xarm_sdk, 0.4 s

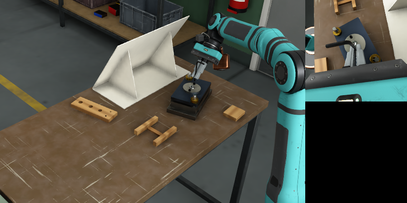R 590 -304 935, 6 64 -77, 100 -9 0, 4. Camera -39 1036 1831, 43 -70 -58, -83 -56 6
arm.set_servo_cartesian([590.0, -304.4, 935.1, 179.9, -40.0, 84.7])
arm.set_gripper_position(35)

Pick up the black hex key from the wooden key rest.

arm.set_servo_cartesian([590.5, -304.6, 930.5, 180.0, -40.0, 84.6])
arm.set_gripper_position(0)
